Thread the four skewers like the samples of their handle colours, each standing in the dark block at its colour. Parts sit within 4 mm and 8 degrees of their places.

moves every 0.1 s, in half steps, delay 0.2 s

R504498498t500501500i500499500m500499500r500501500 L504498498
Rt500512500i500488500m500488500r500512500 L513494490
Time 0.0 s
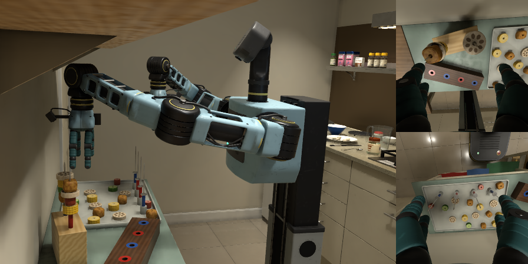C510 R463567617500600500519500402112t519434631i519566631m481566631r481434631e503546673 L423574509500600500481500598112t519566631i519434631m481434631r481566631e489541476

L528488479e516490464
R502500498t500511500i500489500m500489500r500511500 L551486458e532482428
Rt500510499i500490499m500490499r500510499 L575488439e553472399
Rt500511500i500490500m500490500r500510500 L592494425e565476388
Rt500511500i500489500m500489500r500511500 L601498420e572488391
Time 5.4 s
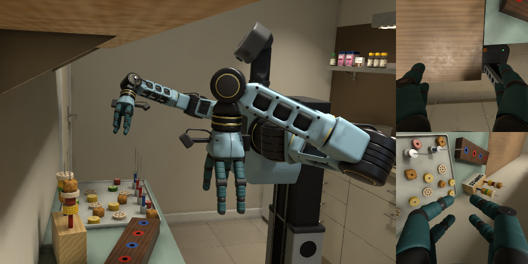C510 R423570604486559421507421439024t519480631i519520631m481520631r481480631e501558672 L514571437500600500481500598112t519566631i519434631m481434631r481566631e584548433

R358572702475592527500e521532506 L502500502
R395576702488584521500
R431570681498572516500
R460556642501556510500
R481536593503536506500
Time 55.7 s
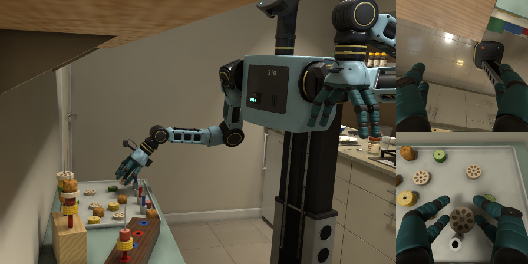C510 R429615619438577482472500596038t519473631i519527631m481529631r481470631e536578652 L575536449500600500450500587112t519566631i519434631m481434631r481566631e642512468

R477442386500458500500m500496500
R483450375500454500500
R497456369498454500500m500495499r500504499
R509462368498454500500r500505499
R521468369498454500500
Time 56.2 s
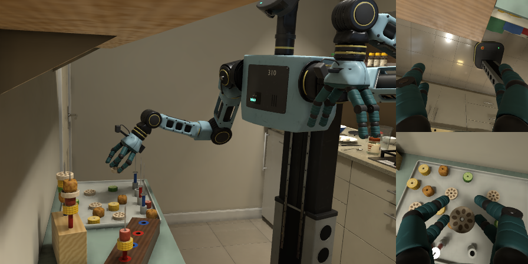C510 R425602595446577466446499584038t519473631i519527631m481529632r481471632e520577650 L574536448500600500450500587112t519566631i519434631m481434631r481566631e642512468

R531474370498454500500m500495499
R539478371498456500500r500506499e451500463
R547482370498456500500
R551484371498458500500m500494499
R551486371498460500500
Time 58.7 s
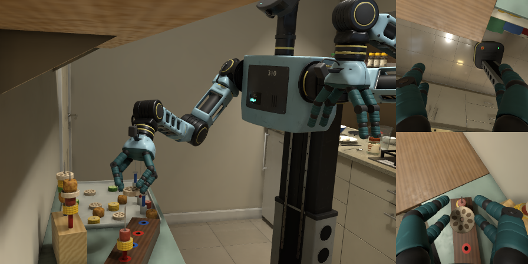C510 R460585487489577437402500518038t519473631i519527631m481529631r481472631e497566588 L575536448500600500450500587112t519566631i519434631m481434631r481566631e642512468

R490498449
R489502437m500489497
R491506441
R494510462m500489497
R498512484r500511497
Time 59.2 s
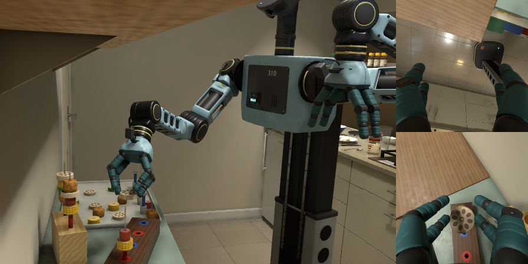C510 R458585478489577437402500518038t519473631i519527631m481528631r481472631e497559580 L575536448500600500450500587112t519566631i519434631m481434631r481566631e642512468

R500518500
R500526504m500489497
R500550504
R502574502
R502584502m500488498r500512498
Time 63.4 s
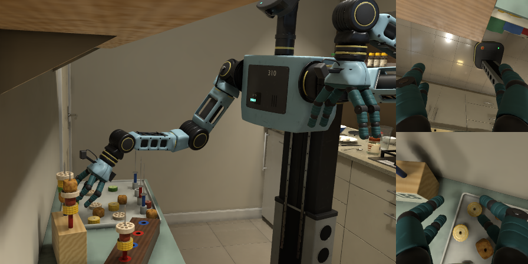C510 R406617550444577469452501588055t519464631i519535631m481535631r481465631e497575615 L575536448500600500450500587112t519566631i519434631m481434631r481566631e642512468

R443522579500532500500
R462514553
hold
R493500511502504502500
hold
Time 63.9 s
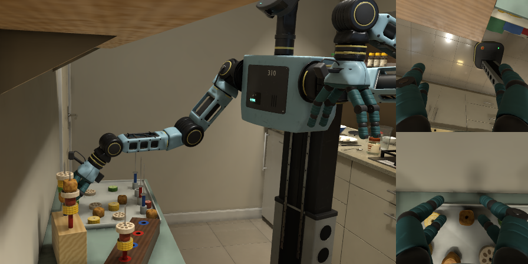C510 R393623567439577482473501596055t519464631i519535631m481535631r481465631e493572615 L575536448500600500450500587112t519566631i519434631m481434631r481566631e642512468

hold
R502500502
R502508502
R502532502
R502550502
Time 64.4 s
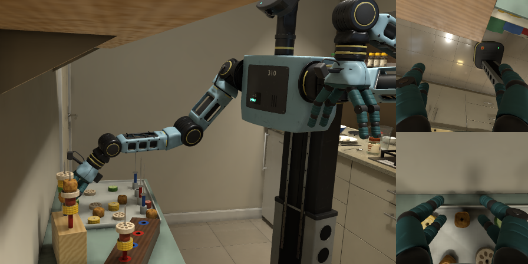C510 R393623568438577484474500597055t519464631i519535631m481535631r481465631e493572614 L575536448500600500450500587112t519566631i519434631m481434631r481566631e642512468

R502558504
R502548502
R502528502
hold
hold
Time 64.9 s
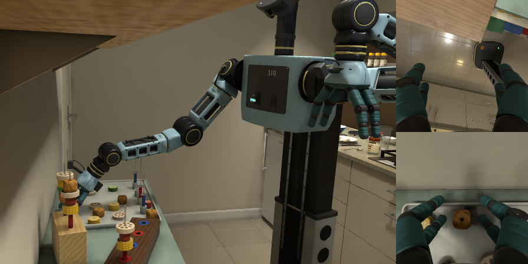C510 R393632568438577484474500597055t519464631i519535631m481535631r481465631e493571611 L575536448500600500450500587112t519566631i519434631m481434631r481566631e642512468

hold
hold
Rt500510500i500490500m500490500r500510500
Rt500512500i500488500m500488500r500512500
Rt500512500i500488500m500488500r500512500
Rt500503499i500495499m500495499r500505499
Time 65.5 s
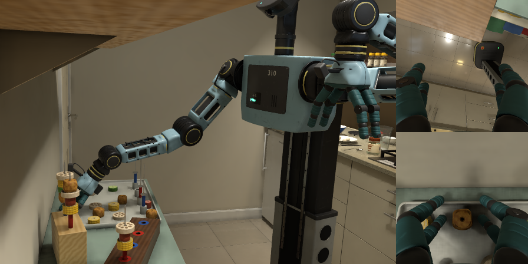C510 R393633568438577484474500597047t519469631i519532631m481532631r481468632e493571611 L575536448500600500450500587112t519566631i519434631m481434631r481566631e642512468

Rt500511497i500483495m500483495r500517495
Rt500502500i500496499m500496499r500504499
Rt500512497i500483495m500481494r500519494
Rt500517493i500476488m500469485r500531485
R502490502t500518492i500474487m500467484r500533484
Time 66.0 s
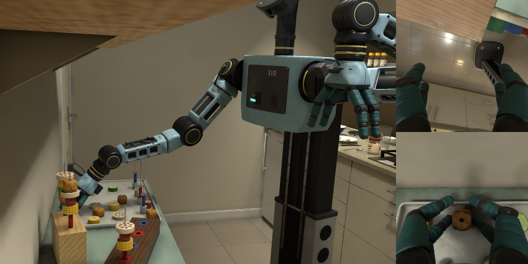C510 R393633568438577484474500597020t519481630i519517629m481523631r481477631e493571611 L575536448500600500450500587112t519566631i519434631m481434631r481566631e642512468

R504464500t500492503i500512504m500499500r500501500
R513442488500494500500i500518507m500499501r500501501
R534428460498484500500i500517507m500498501
R556430431500472500500e518516518
R572436409500464500500m500496500
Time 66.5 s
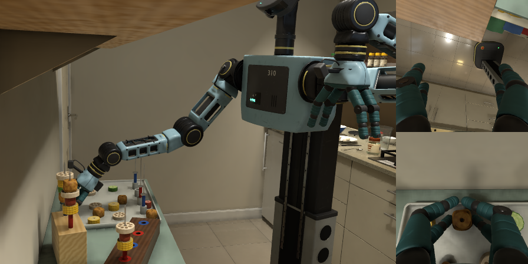C510 R394627566438577483473500596016t519482630i519515629m481523632r481477631e495573614 L575536448500600500450500587112t519566631i519434631m481434631r481566631e642512468

R579444400500460500500m500495499r500504499
R583448398498458498500
R584448395498456498500m500495498r500505499
R584448395498456498500m500494498
R582448396500458498500r500506499
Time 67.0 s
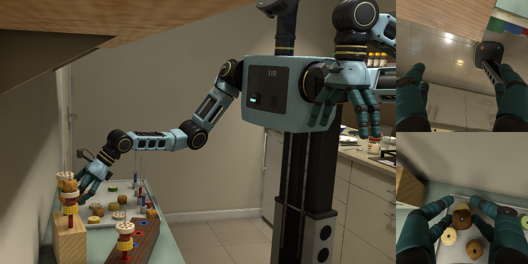C510 R409614547444576468450500586024t519480631i519520631m481523632r481477632e499576614 L575536448500600500450500587112t519566631i519434631m481434631r481566631e642512468

R583448398500458498500m500494498e495492474
R584446395500458498500m500494498r500507498e493490471
R585446397498456500500m500493498e490488467
R585446397498456500500r500508498
R585446397498456500500
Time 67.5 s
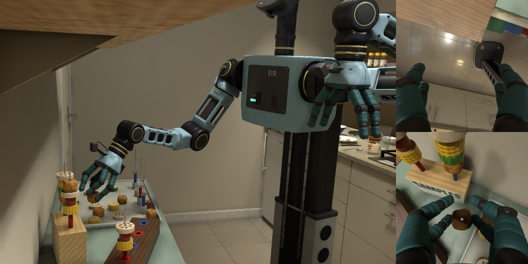C510 R426604526456577453427500568024t519480631i519520631m481522631r481477632e498575609 L575536448500600500450500587112t519566631i519434631m481434631r481566631e642512468

R583446398500458498500m500492498r500508498
R583446398500458498500
R585446397500458498500r500509498
R585446399498458500500m500491497r500509497
R580448406498460500500
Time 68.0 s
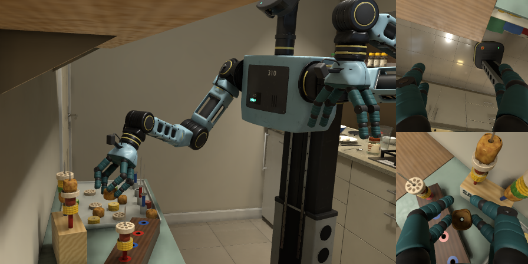C510 R444593504472577442410500543024t519480631i519520631m481522631r481478632e497571597 L575536448500600500450500587112t519566631i519434631m481434631r481566631e642512468

R567456422498466500500r500510497
R550466442500474498500m500490497
R531480468
Rr500510497
R504496500498498500500m500489497
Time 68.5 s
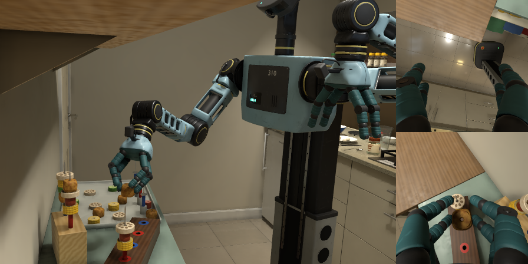C510 R459584486487577437402500520024t519480631i519520631m481522631r481478631e497565586 L575536448500600500450500587112t519566631i519434631m481434631r481566631e642512468

Rr500511497
hold
Rm500488497
R500498498
R495498476r500512497
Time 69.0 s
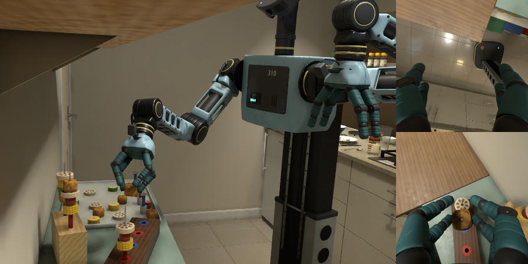C510 R460583485489577437402500518024t519480631i519520631m481522631r481478631e497565586 L575536448500600500450500587112t519566631i519434631m481434631r481566631e642512468

R491498455m500488497
R490502445m500487497
R492506451
R497510470m500487496r500513496
R499514488m500487496
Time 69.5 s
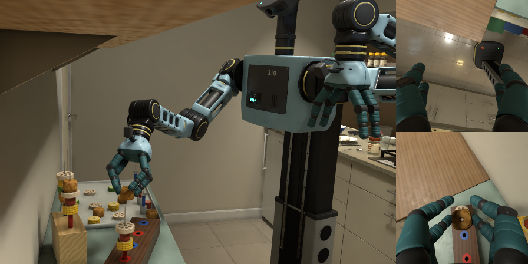C510 R458584477489577437402500518024t519480631i519520631m481522632r481478631e497558579 L575536448500600500450500587112t519566631i519434631m481434631r481566631e642512468

R500518500
R500528504m500486496
R500544504m500486495
R500560502r500514495
R502564502
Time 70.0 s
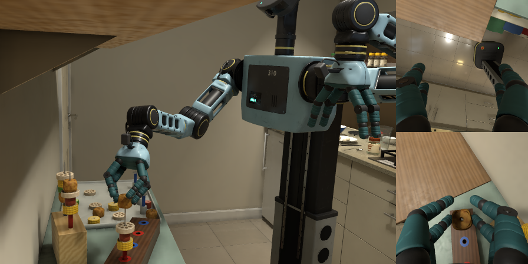C510 R458589475489577437402500518024t519480631i519520631m481522632r481478631e497558578 L575536448500600500450500587112t519566631i519434631m481434631r481566631e642512468

R502556504m500486495r500515495
R501534506m500485495
R501516506
hold
Rr500515495
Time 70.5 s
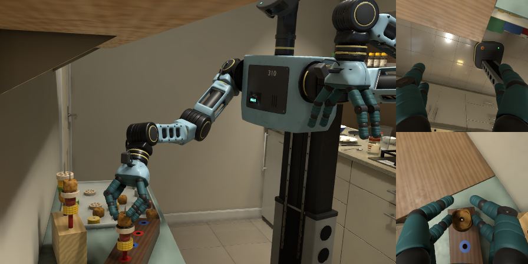C510 R458599475489577437402500518024t519480631i519520631m481522631r481478631e499560578 L575536448500600500450500587112t519566631i519434631m481434631r481566631e642512468

hold
Rt500498500i500502500r500514495
Rt500491501i500509500m500494496r500506497
Rt500491500i500509500m500495496r500504497
Rt500493500m500497496r500503497
Rm500498498r500502498
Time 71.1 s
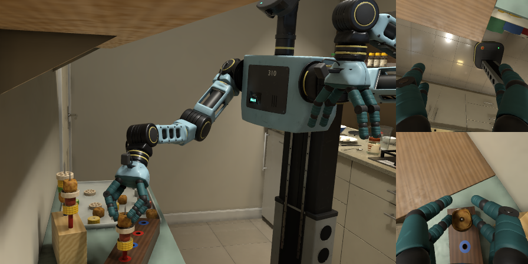C510 R458600475489577437402500518037t519473631i519526631m481522630r481478630e499560578 L575536448500600500450500587112t519566631i519434631m481434631r481566631e642512468

Rm500499499r500501499
Rm500500499r500500499
R504492516m500501500r500499500e494508515
R509482539m500502501r500498500
R514470569m500503501r500497501
R520462598498504500500m500504502r500496502
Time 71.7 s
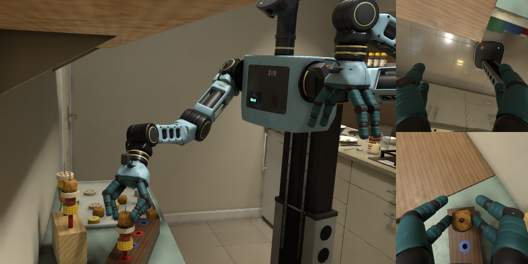C510 R458599477488577437402500518043t519471631i519529631m481524629r481476629e499561580 L575536448500600500450500587112t519566631i519434631m481434631r481566631e642512468

R522472618496510500500m500504502r500496502
R523494628494520501500r500496501
R523516630494530501500m500502501
R523530630492536501500m500501500
R523536628492538503500
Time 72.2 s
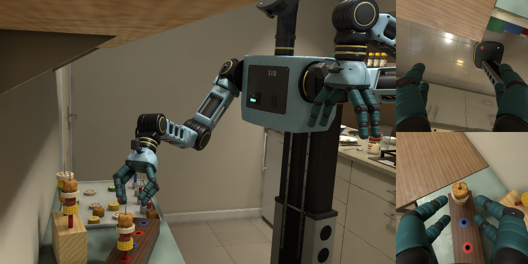C510 R461595497483575436403500525043t519471631i519529631m481529631r481471631e503576601 L575536448500600500450500587112t519566631i519434631m481434631r481566631e642512468

R523538630490538503500
R523540630493538505500
R521540630491538505500e590514614
R521540630493538507500e593502610
R523538630493538507500e601492603
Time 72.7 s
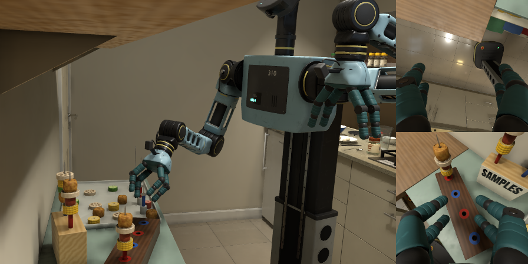C510 R465602523465570438413501550043t519471631i519529631m481529631r481470631e520584626 L575536448500600500450500587112t519566631i519434631m481434631r481566631e642512468

R523538630493540507500e608482594
R521538628493540509500
R519540629493540509500
R515540629495540509500
R507542630495542509500
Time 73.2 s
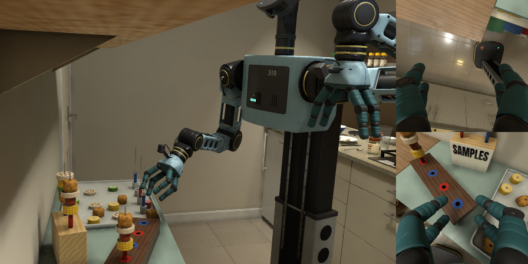C510 R469610550446565447430501572043t519471631i519529631m481529631r481470631e541580646 L575536448500600500450500587112t519566631i519434631m481434631r481566631e642512468

R499542631495542511500
R492540618495538511500e593464503
R487534598497532508500e570474492
R488522568499524506500e545486487
R492514539e527492487
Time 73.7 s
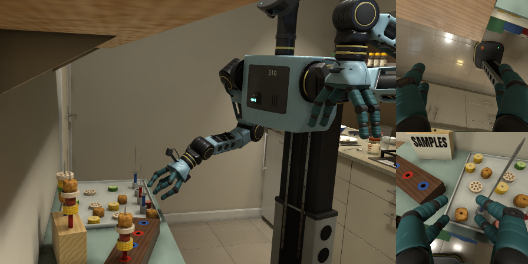C510 R469618575429559461452501588043t519471631i519529631m481529631r481470631e561572651 L575536448500600500450500587112t519566631i519434631m481434631r481566631e642512468

R496506517e513498490
hold
hold
hold
hold
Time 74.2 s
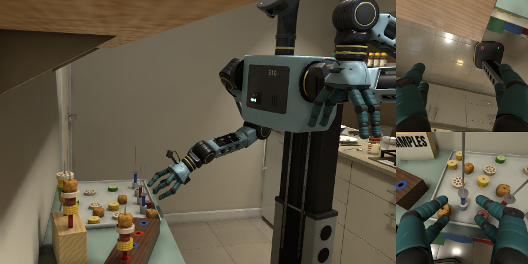C510 R467620582425557467460500591043t519471631i519529631m481529631r481470631e564571649 L575536448500600500450500587112t519566631i519434631m481434631r481566631e642512468

hold
R498500502
R496500502
hold
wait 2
R483506496
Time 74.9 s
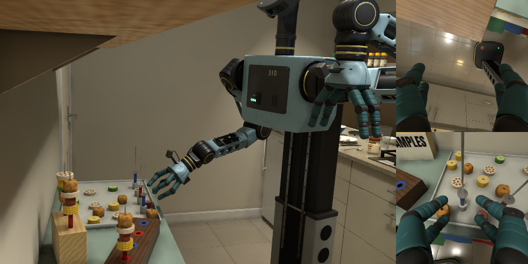C510 R467620582425557467460500592043t519471631i519529631m481529631r481470631e564572649 L575536448500600500450500587112t519566631i519434631m481434631r481566631e642512468

R467510490
R452512483
R446510482
R452506483
R462502486
R477500493
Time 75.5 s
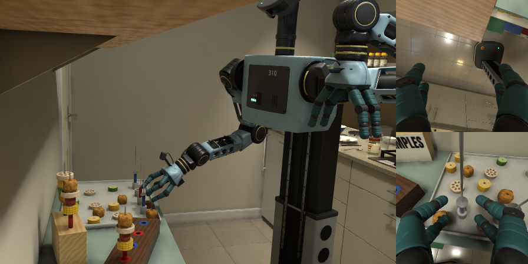C510 R459622579425557467460500592043t519471631i519529631m481529631r481470631e556577646 L575536448500600500450500587112t519566631i519434631m481434631r481566631e642512468

hold
hold
hold
hold
hold
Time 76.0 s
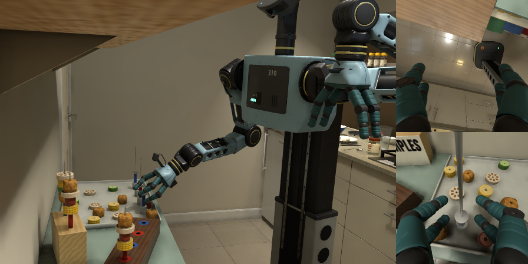C510 R455622577425557467460500592043t519471631i519529631m481529631r481470631e553578645 L575536448500600500450500587112t519566631i519434631m481434631r481566631e642512468

Rt500512500i500488500m500488500r500512500
hold
Rt500512500i500488500m500488500r500512500
Rt500511500i500488500m500488500r500512500
Rt500504499i500494498m500494498r500506498
Rt500512495i500481492m500482492r500518492
Rt500503499i500495498m500496498r500504498
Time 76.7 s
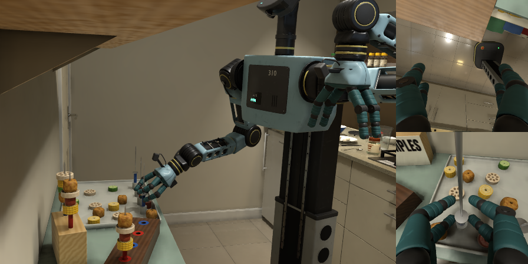C510 R455622577425557467460500592011t519487631i519514631m481514631r481486631e553578645 L575536448500600500450500587112t519566631i519434631m481434631r481566631e642512468

Rt500511496i500483493m500483493r500517493
Rt500516492i500477486m500471483r500529484
Rt500521488i500471480m500465477r500535477
Rt500519488i500474481
Rt500518489i500475482m500467478r500533478
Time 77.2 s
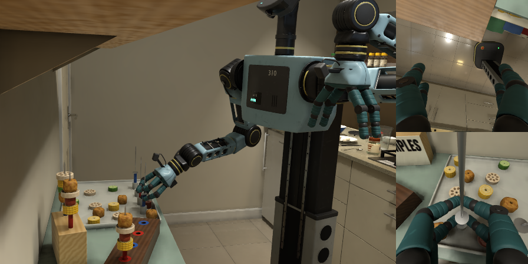C510 R455622577425557467460500592000t519493628i519504627m481511629r481489629e553578645 L575536448500600500450500587112t519566631i519434631m481434631r481566631e642512468

Rt500517490i500476483m500468479r500532480
Ri500476484m500469480r500531481
Rt500516491i500477484
hold
Rm500469481
Rr500530481
Ri500478485m500470481
hold
Rt500515491m500470481
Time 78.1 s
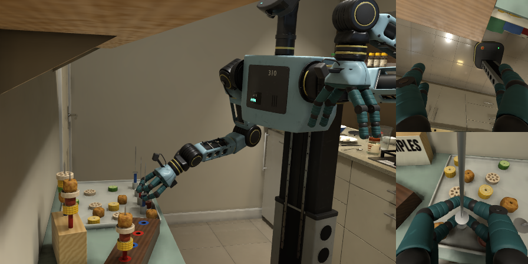C510 R455622577425557467460500592000t519494628i519503627m481511630r481489630e553578645 L575536448500600500450500587112t519566631i519434631m481434631r481566631e642512468

hold
Rr500530481
hold
Rt500516491
Ri500477484m500469480
hold
hold
Ri500477485m500469481
hold
Rm500470481
Ri500478485
hold
Rt500515491
hold
hold
hold
Rt500516491
Ri500477484m500469480
hold
hold
hold
hold
hold
Ri500478485m500470481
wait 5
R500486502
R500460502e494496515
R501438488500496500500e484498516
R502426462500490500500e469504510
R502434429500482500500e453514493
R502456399500474500500e439522475
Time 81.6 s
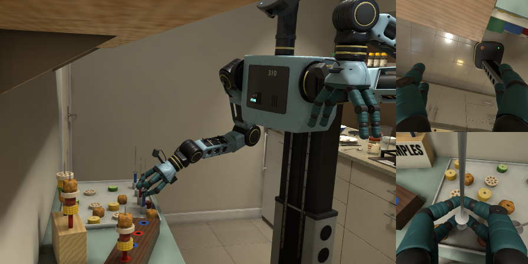C510 R455616576425557466459500591000t519494628i519503627m481511630r481489630e551578647 L575536448500600500450500587112t519566631i519434631m481434631r481566631e642512468

R502476379500468500500e429526462
R503488367500466500500e424526451
R502492365500464500500
R504494365498464500500
R505494367498464500500
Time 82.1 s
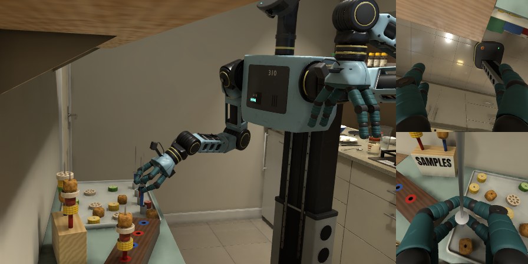C510 R456608553433558453442499582000t519494628i519503627m481511630r481489630e537583639 L575536448500600500450500587112t519566631i519434631m481434631r481566631e642512468

R505492367498464500500
R504492365498462498500e419502427
R504492365500462498500e417494423
R504492365500462498500e418486419
R505492367500464500500e424478414
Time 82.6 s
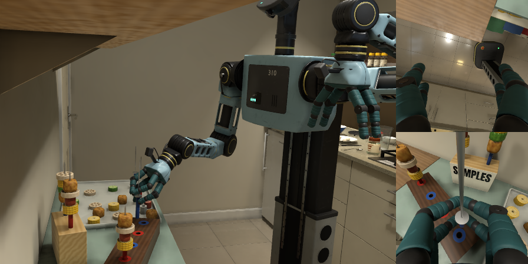C510 R457607524447557438424500565000t519494628i519503627m481511630r481489630e522585623 L575536448500600500450500587112t519566631i519434631m481434631r481566631e642512468

R506492377498466500500
R504492397498472500500
R504494429498480500500
R504494463
R503496488
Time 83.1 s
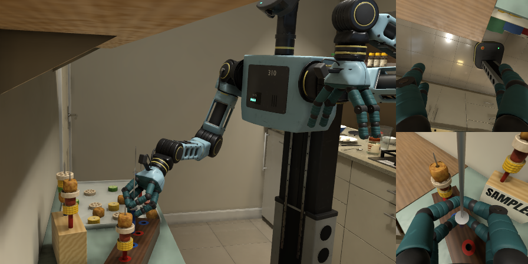C510 R459606497463558427411499545000t519494628i519503627m481511630r481489630e510580607 L575536448500600500450500587112t519566631i519434631m481434631r481566631e642512468

hold
hold
hold
hold
hold
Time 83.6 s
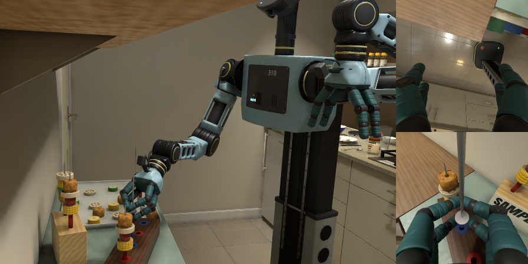C510 R459606495465557426410500543000t519494628i519503627m481511630r481489630e509580606 L575536448500600500450500587112t519566631i519434631m481434631r481566631e642512468

hold
R502500504
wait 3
R502512502
R502524504
R502530504
R500528504
R500524504
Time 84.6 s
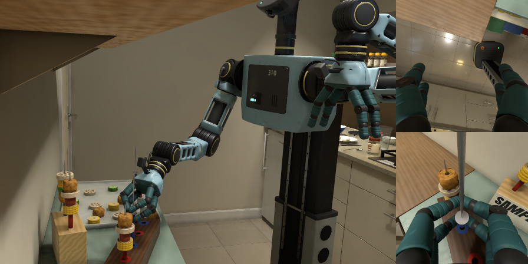C510 R459608495465557426410500543000t519494628i519503627m481511630r481489630e510580606 L575536448500600500450500587112t519566631i519434631m481434631r481566631e642512468

R500522504
R500516504
hold
hold
hold
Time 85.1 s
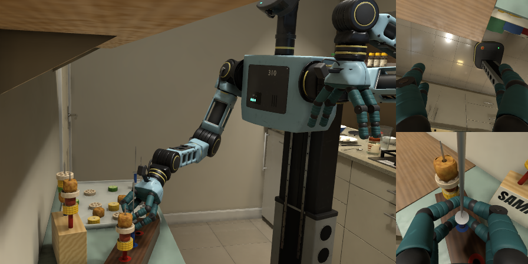C510 R459613495465557426410500543000t519494628i519503627m481511630r481489630e510580606 L575536448500600500450500587112t519566631i519434631m481434631r481566631e642512468

hold
R500516502
R500536500
R500548500
R500546500
R502532502
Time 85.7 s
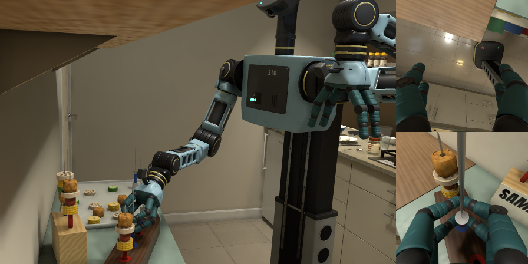C510 R459617495465557426410500543000t519494628i519503627m481511630r481489630e511580605 L575536448500600500450500587112t519566631i519434631m481434631r481566631e642512468

hold
hold
hold
hold
Rt500512493i500481488m500473484r500526485
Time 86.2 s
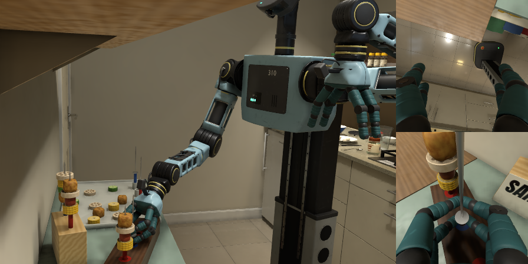C510 R459622494465557426410500543000t519494628i519503627m481511630r481489629e511580604 L575536448500600500450500587112t519566631i519434631m481434631r481566631e642512468

Rt500498500i500499498m500491495r500509495
Rt500481503i500520504m500513501r500488501
Rt500477503i500528504m500521501r500480501
Rt500479502m500523501r500477501
Rm500515501r500485501
Rm500506500r500494500
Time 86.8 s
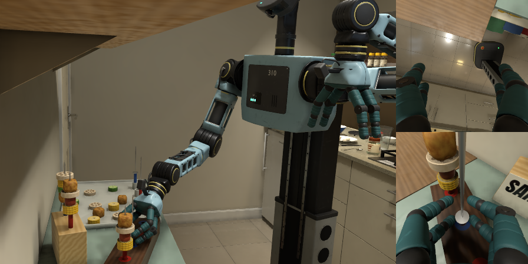C510 R459622494465557426410500543036t519473631i519525631m481526631r481474631e511580604 L575536448500600500450500587112t519566631i519434631m481434631r481566631e642512468

hold
R506496513m500499500
R516490534
R515486563500504498500e513516561
R506482590504510498500
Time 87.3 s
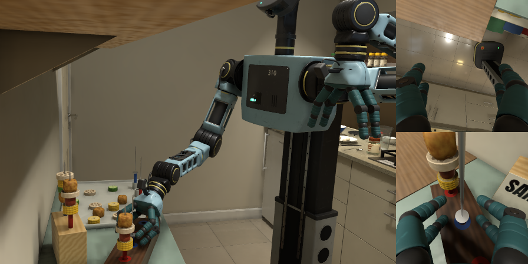C510 R460622496465557426410500543047t519468631i519531631m481532631r481468631e512581606 L575536448500600500450500587112t519566631i519434631m481434631r481566631e642512468

R482482605505520495500
R456482608507528495500
R436486606509534495500
R425488603509538493500e508502531
R424492606511540493500e503500526
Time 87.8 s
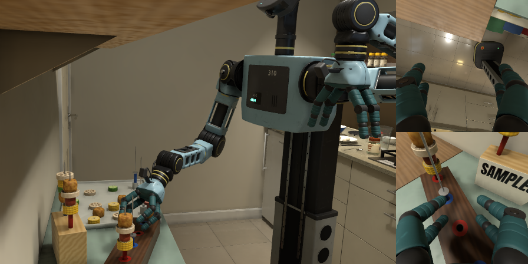C510 R455618516457561434416500555047t519468631i519531631m481531631r481468631e516583619 L575536449500600500450500587112t519566631i519434631m481434631r481566631e642512468

R424496606511540491500e499498522
R424498606509540491500e498498516
R422504606509540491500e493496513
R422508606509540491500e491496509
R422512606509540491500e487496508
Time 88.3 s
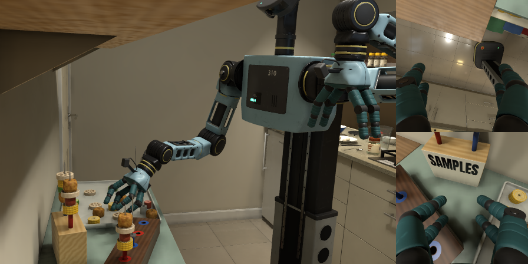C510 R439618537445568452434501575047t519468631i519531631m481531631r481468631e516583625 L575536448500600500450500587112t519566631i519434631m481434631r481566631e642512468

R424514606507540491500e484494504
R424516606507540489500e480494502
R431516597505536489500e478492501
R441514581505530491500
R461510559503522494500
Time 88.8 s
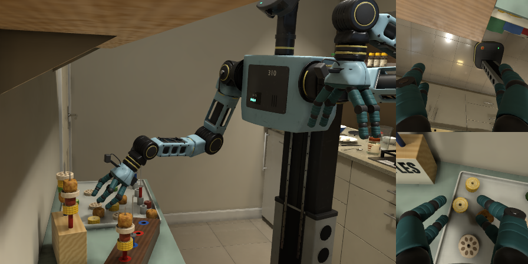C510 R422621559440575471457501590047t519468631i519531631m481531631r481468631e512582626 L575536448500600500450500587112t519566631i519434631m481434631r481566631e642512468

R478504533
hold
hold
hold
R502524504
